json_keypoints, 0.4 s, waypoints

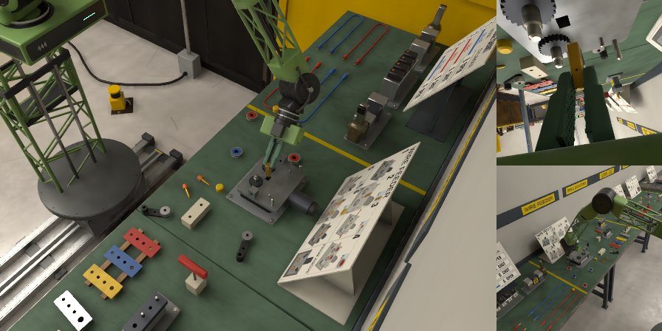R 983 -23 118, 3 -71 -70, 100 -2 6, 11. Base. Camera 1310 -701 1040, -32 55 -77, 86 51 1
{"arm": {"points": [979.5, 62.4, 202.3, 967.5, -22.9, 117.3, 998.2, -23.5, 119.2]}, "base": [0.0, 0.0, 0.000]}

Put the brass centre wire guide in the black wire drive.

{"arm": {"points": [988.2, 73.5, 182.3, 971.1, -14.8, 102.3, 991.0, -16.4, 102.3]}}
